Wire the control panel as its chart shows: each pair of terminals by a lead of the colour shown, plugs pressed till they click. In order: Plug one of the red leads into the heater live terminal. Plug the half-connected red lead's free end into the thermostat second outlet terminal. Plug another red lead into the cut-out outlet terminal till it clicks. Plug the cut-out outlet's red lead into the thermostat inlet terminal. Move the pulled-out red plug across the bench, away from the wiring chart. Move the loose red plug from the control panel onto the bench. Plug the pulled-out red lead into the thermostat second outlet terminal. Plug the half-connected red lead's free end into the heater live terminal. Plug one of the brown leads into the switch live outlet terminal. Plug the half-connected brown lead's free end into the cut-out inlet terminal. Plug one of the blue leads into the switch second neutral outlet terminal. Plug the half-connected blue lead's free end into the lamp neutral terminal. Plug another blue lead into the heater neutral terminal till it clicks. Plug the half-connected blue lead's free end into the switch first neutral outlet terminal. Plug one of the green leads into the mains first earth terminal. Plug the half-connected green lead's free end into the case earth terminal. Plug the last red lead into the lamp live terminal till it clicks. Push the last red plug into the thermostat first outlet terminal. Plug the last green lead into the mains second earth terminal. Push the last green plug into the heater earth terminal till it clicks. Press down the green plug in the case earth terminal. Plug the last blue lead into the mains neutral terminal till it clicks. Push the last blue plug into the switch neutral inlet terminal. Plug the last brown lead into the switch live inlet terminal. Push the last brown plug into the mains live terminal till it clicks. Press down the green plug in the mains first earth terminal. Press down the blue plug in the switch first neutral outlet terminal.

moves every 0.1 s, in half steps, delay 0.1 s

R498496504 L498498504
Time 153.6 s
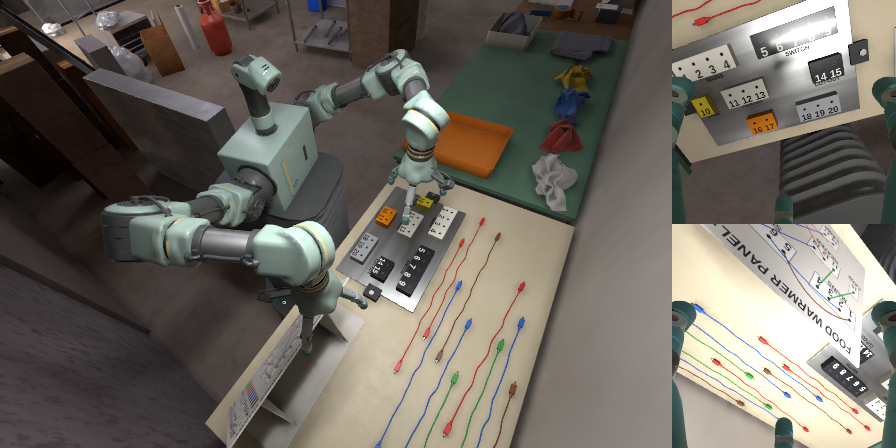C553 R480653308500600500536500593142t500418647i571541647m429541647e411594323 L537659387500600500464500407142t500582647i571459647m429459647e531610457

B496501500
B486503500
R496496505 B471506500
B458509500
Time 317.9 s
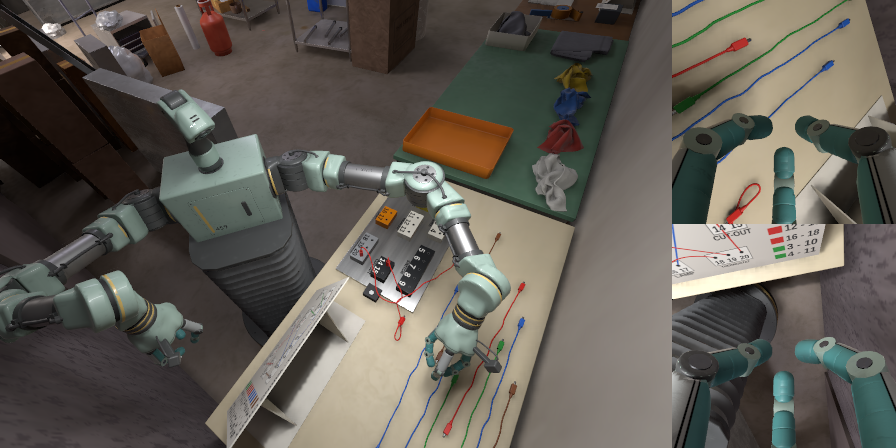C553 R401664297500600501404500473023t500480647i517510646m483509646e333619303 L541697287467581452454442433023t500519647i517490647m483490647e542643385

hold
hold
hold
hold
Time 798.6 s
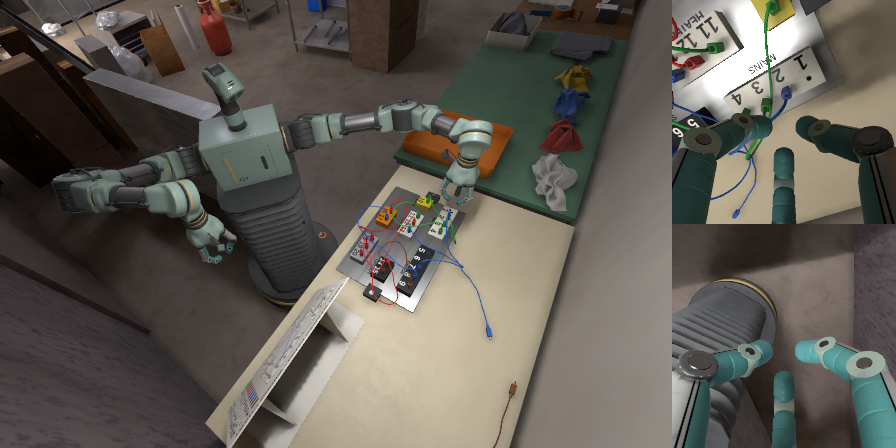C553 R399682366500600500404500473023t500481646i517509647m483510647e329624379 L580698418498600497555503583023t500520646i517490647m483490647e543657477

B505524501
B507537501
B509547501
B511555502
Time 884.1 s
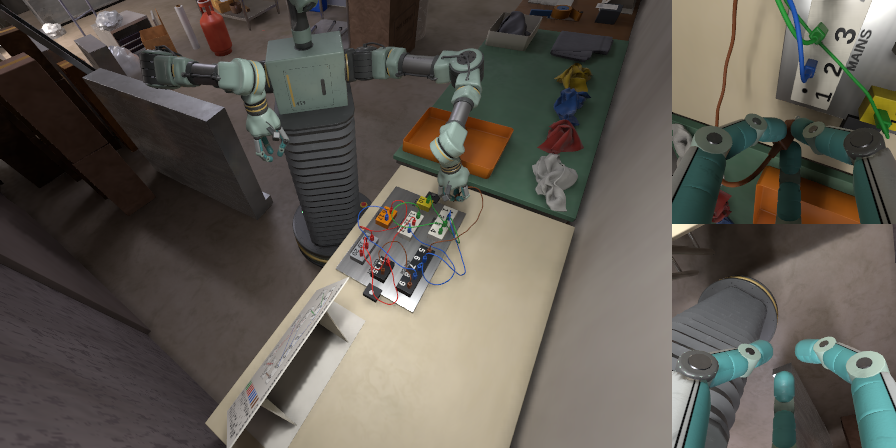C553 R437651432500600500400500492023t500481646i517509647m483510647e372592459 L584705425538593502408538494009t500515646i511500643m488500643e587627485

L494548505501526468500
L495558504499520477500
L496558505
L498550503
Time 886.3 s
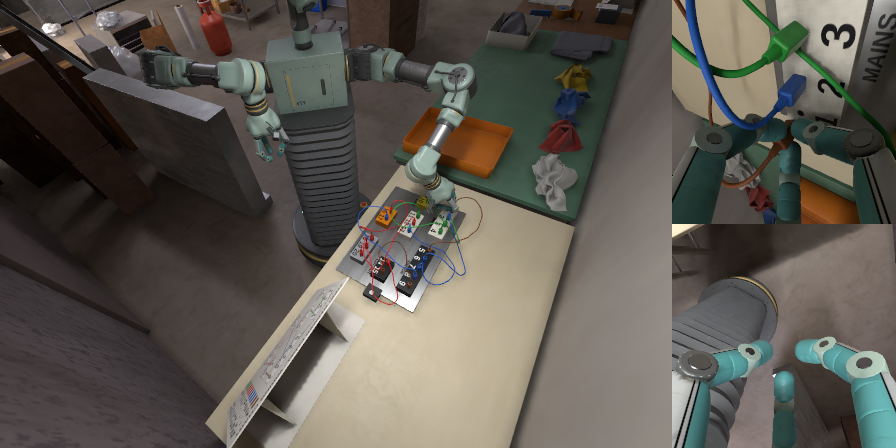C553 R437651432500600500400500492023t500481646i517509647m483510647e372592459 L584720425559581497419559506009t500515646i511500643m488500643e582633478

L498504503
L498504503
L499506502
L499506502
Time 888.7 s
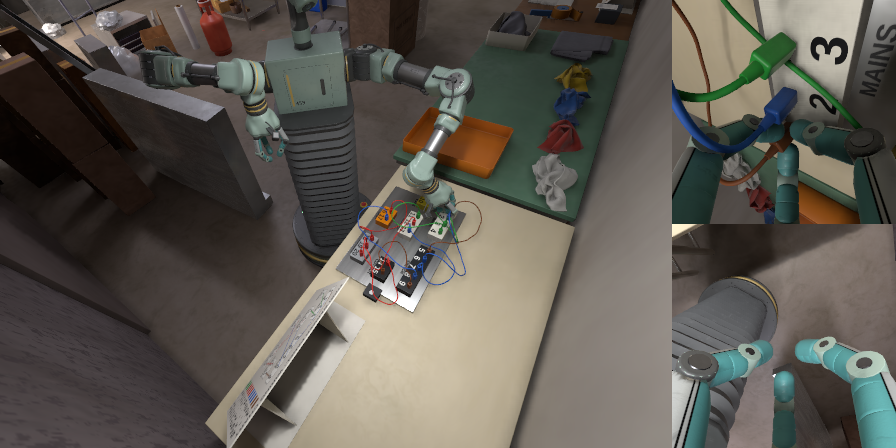C553 R437651432500600500400500492023t500481646i517509647m483510647e372592459 L584724425560580497421560506018t500516645i516492645m484492646e581636476

L505482504503500527500t500510502i505494502m496495502
L503478502502500538500t500509502i499500500m501500500
L503476502501500543500t500506502i497503499m503503499
L504476501501500546500t500502501
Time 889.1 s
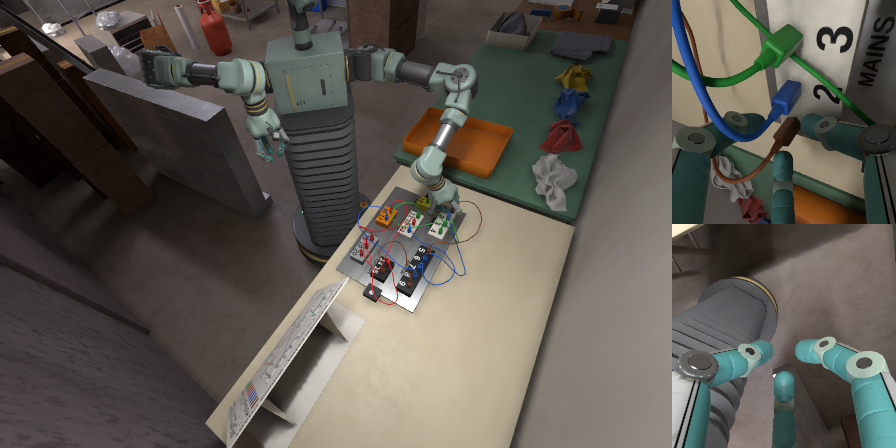C553 R437651432500600500400500492023t500481646i517509647m483510647e372592459 L585722426546589498412546507032t500526647i520488647m481488647e586635482

L506478499501500546500t500496500
L506478499501498546500t500495500
L504478498501498546500
L503478500502498546500
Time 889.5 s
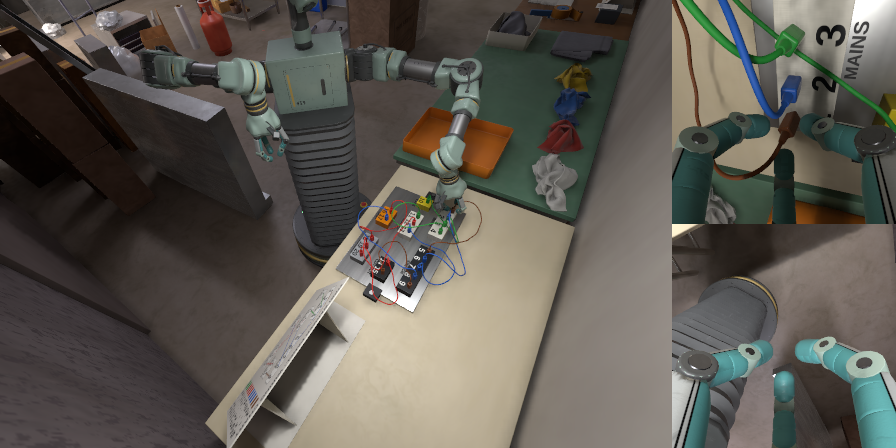C553 R437651432500600500400500492023t500481646i517509647m483510647e372592459 L585719425526597499404526507027t500522647i519489647m482490647e590635487

L503480500501500543500
L502484501500500530500
hold
hold
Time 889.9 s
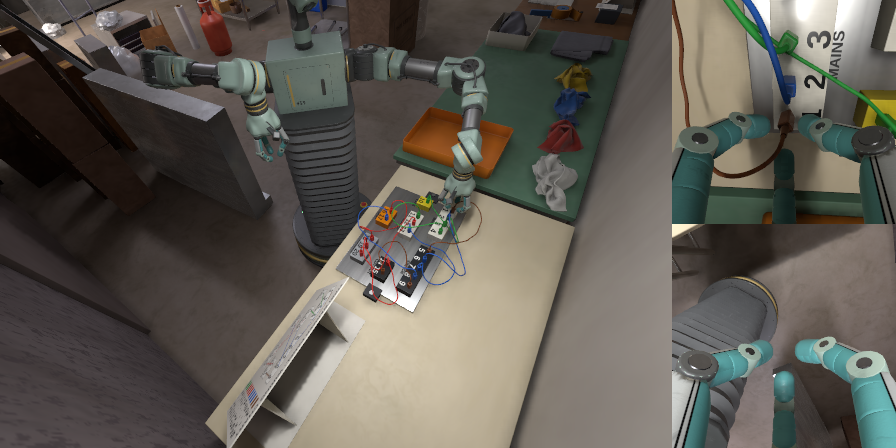C553 R438651432500600500400500492023t500481646i517509647m483510647e372592459 L585717425505600500400505507027t500522647i519489647m482490647e593636492

hold
hold
L498502503t500495500i497502500m504502500
L499508504t500494500i491505500
L499508504t500494499m505503500
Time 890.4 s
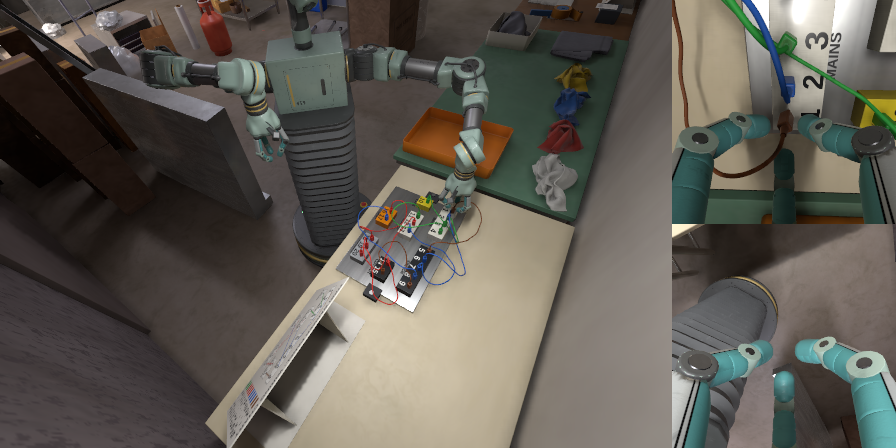C553 R437651432500600500400500492023t500481646i517509647m483510647e372592459 L585717425504600500400504507023t500519647i517490647m483490647e593637492

Lt500494500i495503500m505503500
L498500503t500495500i497502500m505503500
Lt500497499i496502498m504502498
L495498504t500491495i488507493m512507493
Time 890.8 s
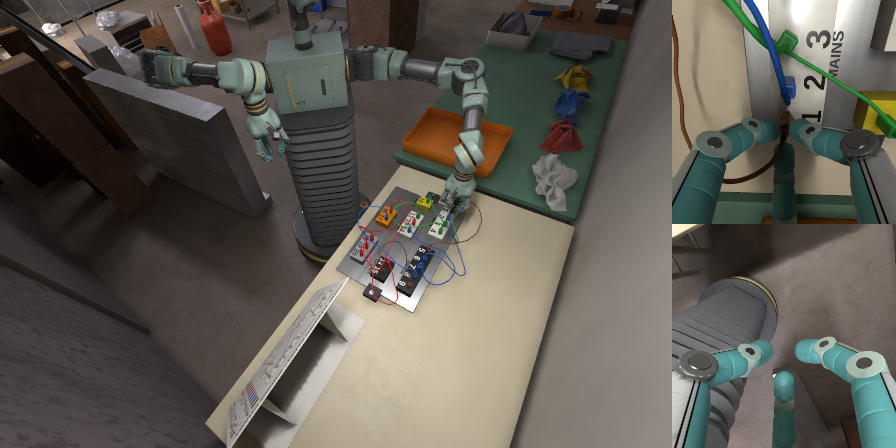C553 R437651432500600500400500492023t500481646i517509647m483510647e372592459 L585718425504600500400504507010t500513647i511494647m488493647e593637492

L495498504t500499500i499500500m501501500
L495498504i502499501
Lt500499500i498501499m502501499
Lt500494497i491505495m509505495
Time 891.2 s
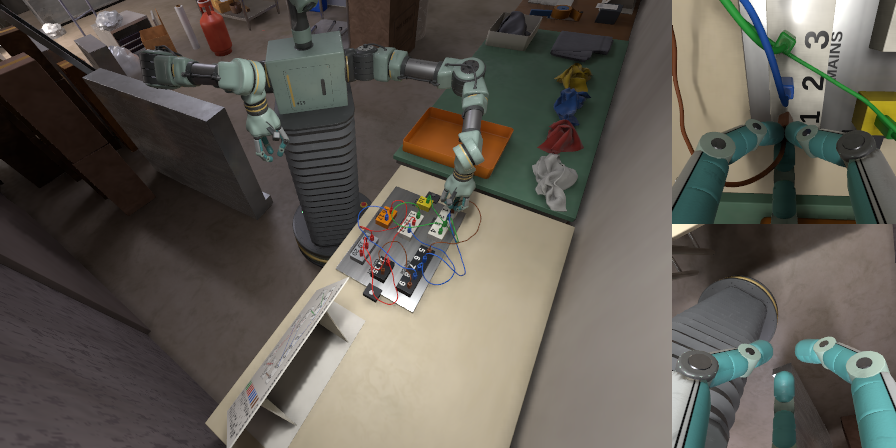C553 R437651432500600500400500492023t500481646i517509647m483510647e372592459 L585718425504600500400504507004t500510646i508495646m490495646e593637492

L498498503
Li493504497m507503497
Lt500497498i494503497m505502497
Lt500497499i495502498m504502498
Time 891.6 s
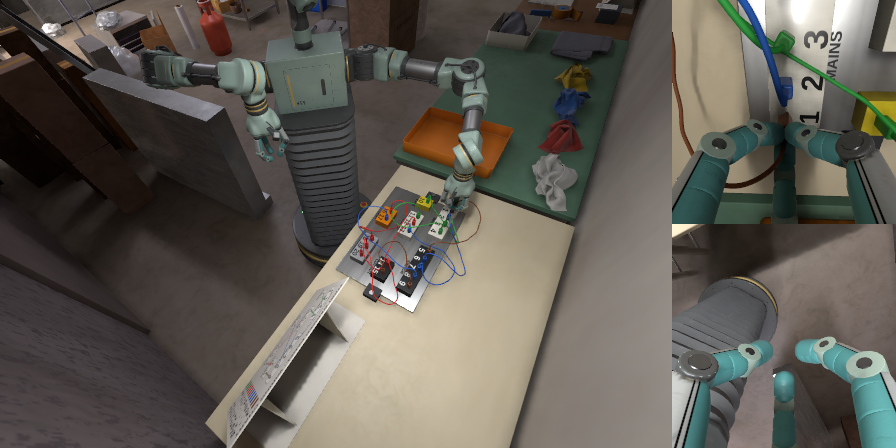C553 R437651432500600500400500492023t500481646i517509647m483510647e372592459 L585719425504600500400504507002t500509646i507496645m492496645e593637492

Lt500498499i496502498m503501498
Lt500499500i497501499m503501499
L499498502i498501499m502501499
L500500500
L500504500m502500500
L499508502t500499500i499500500m501500500
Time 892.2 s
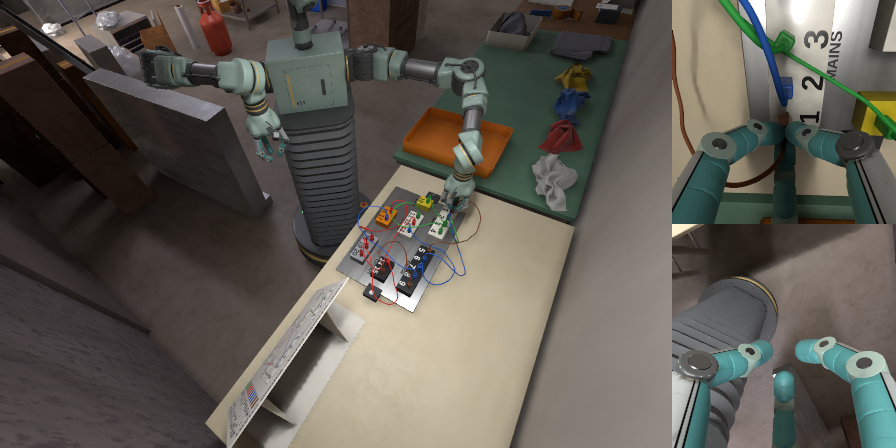C553 R437651433500600500400500492023t500481646i517509647m483510647e372592459 L585719425504600500400504507003t500510646i507496646m491496646e593637492

L499514502
L498520503t500501500
L498526503
L498528503i500500501
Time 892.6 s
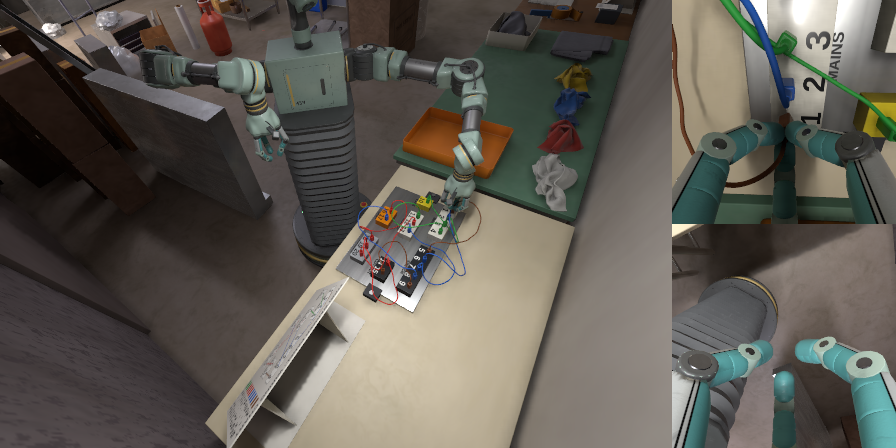C553 R437650433500600500400500492023t500481646i517509647m483510647e372592459 L585719425504600499400504506003t500510646i507496645m491496645e593638492

Lt500498499i499501500m502500500
L499522504t500495498i495503498m506502498
L499512504t500493497i493504497m508503497
L499504504t500493497i492504497m509504497
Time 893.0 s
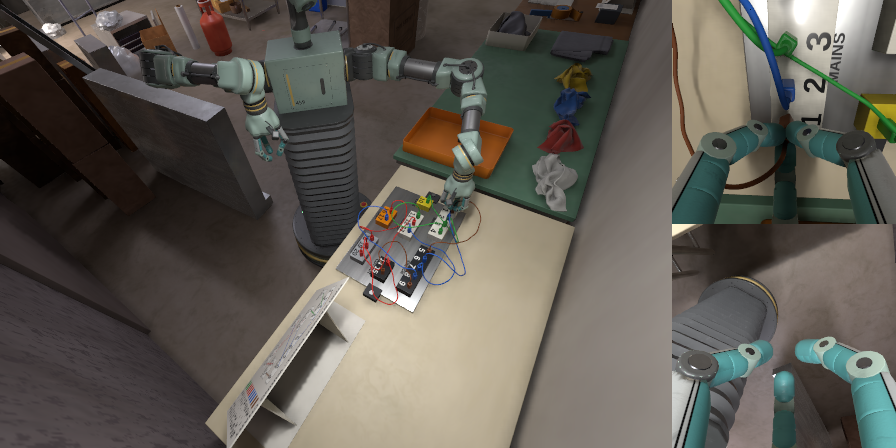C553 R437651433500600500400500492023t500481646i517509647m483510647e372593459 L585719425504600499400504506002t500510646i506497644m491496644e593638491

L499498504
L499496504
Lt500495497i495503497m507503497
Lt500496498i497502498m505501498
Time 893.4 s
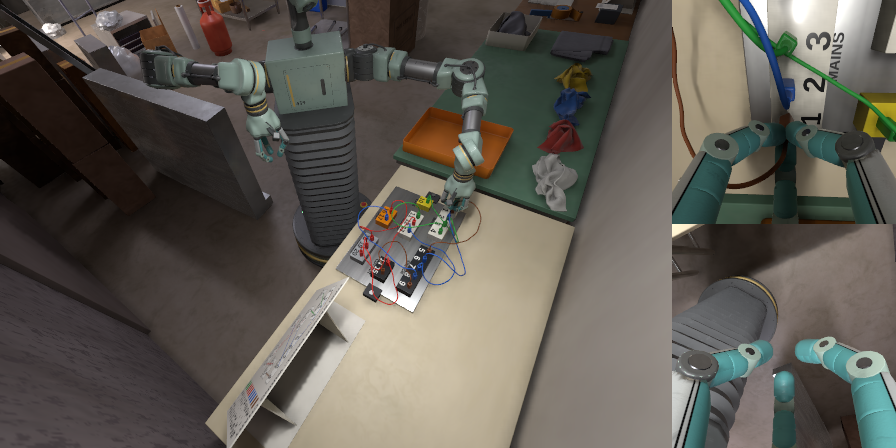C553 R437651432500600500400500492023t500481646i517509647m483510647e372593459 L585719425504600500400504507002t500510646i506497645m491496645e593638492

Lt500497499i498501499m504501499
Lt500498499i499500499m503500499
L498498503i499500500m502500500
Lt500499499i499500500
L498496503t500501499i501498500m499498500
L498492503t500506500i506496501m495496501
L498478503t500509501i509494501m492495501
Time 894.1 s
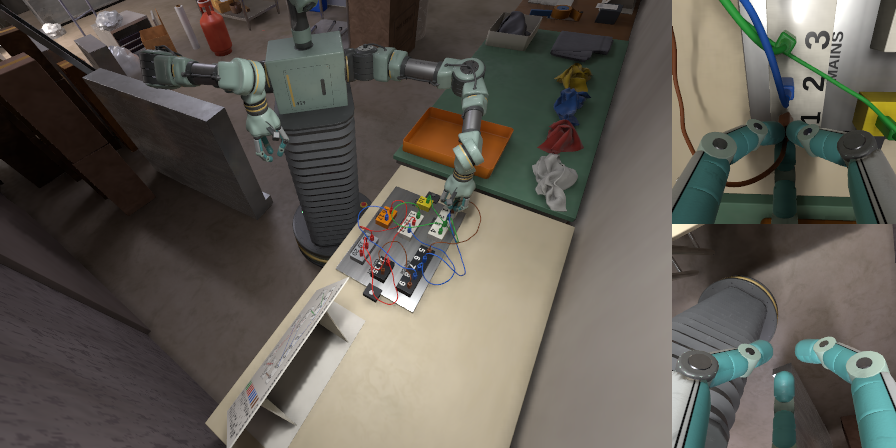C553 R437651432500600500400500492023t500481646i517509647m483510647e372592459 L585719425504600500400504507007t500512646i509495646m490494646e593637492

L499456502t500508501i509495501m493496501
L497428500
L494408495
L479404475m499499500
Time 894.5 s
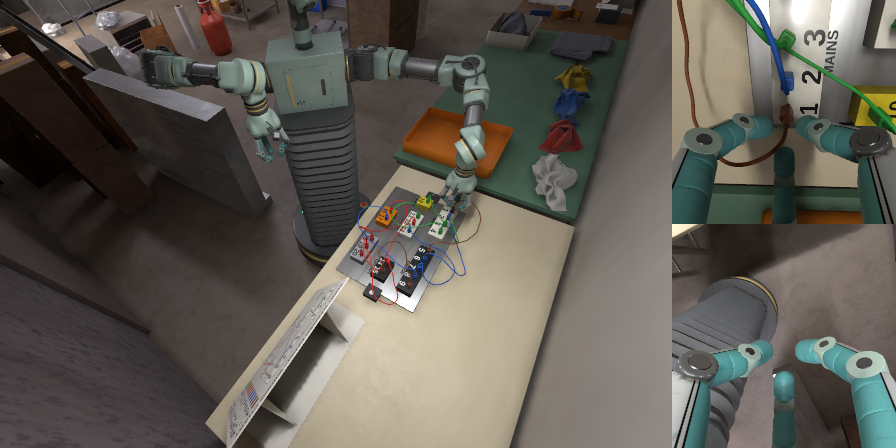C553 R437651432500600500400500492023t500481646i517509647m483510647e372592459 L585712425504600500400504507023t500520647i517490647m483491647e593635493

L464416451
L452444433
L450472429
L456492438
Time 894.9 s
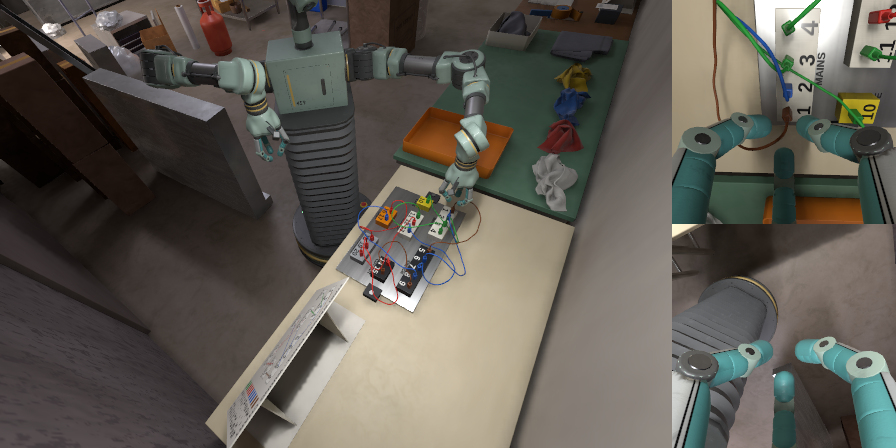C553 R437651433500600500400500492023t500481646i517509647m483510647e372592459 L580700418504600500400504507024t500520647i518490647m483490647e590629488

L466500455
L477500474
hold
hold
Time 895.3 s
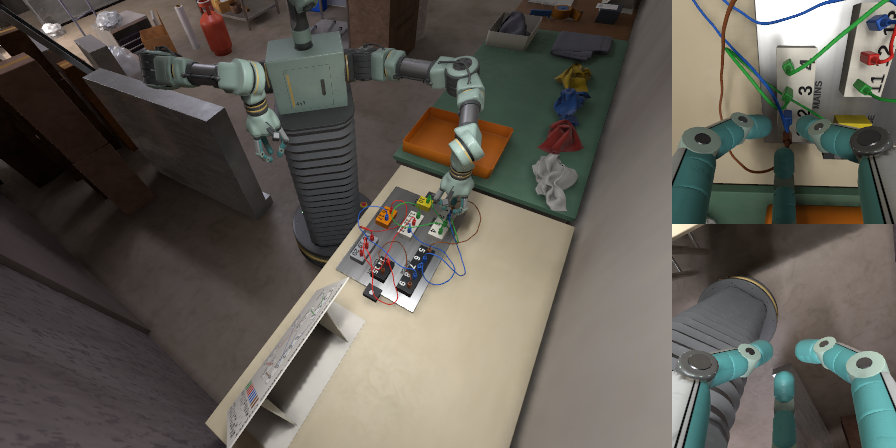C553 R437651432500600500400500492023t500481646i517509647m483510647e372592459 L575701410504600500400504507024t500520647i518490647m483490647e584629480

hold
hold
hold
L499500502500486500500t500499500i499500500m501500500
L498502503500472500500
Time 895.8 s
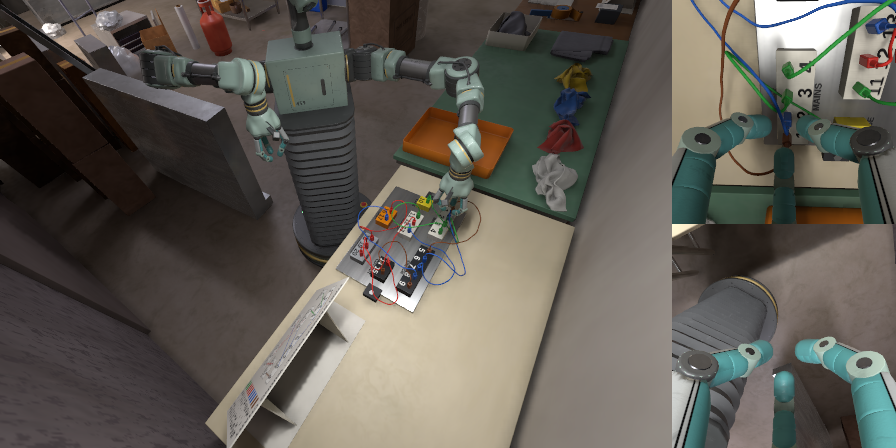C553 R437651432500600500400500492023t500481646i517509647m483510647e372592459 L575701410504600500400504506024t500520647i518490647m483490647e583629479

L499506504500460500500e491502489
L498506503500454500500
L498506503500452500500
L498506503498452499500
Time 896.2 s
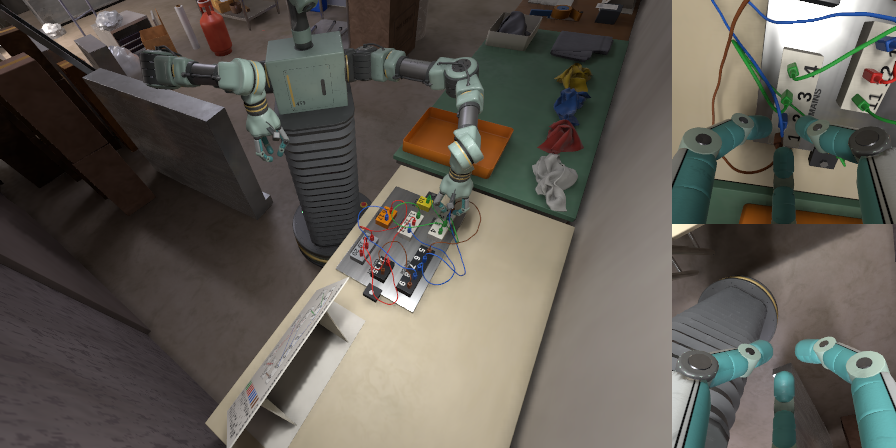C553 R437651432500600500400500492023t500481646i517509647m483510647e372592459 L575702410503600501401504486023t500519647i517490647m483490647e583629479

L498508503498454499500
L498508503498454499500
L498508503500454500500
L498508503500454500500
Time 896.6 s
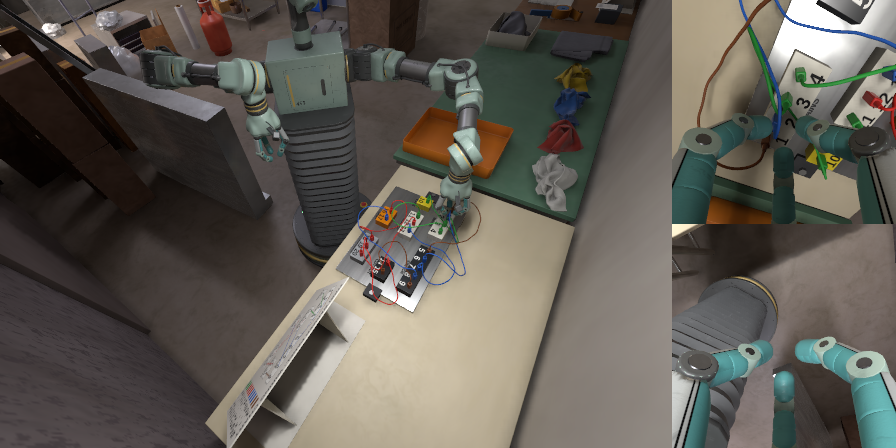C553 R437651432500600500400500492023t500481646i517509647m483510647e372592459 L575704410504600501408504461023t500519647i517490647m483490647e583630479

L498516503500466500500
L498526503
L498534503
L498540503
